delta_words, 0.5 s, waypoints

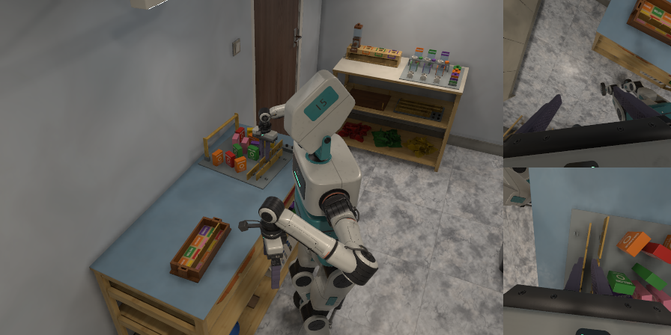R 39 1369 1873, 0 100 0, -85 0 53, 20. L 37 1105 897, 0 100 0, -15 0 99, 128. Base. Camera 1481, -1 61 79, 100 2 0

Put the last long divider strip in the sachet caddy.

R right 28 down 28 away 36 cw 1 L up 1 away 1 B500500500
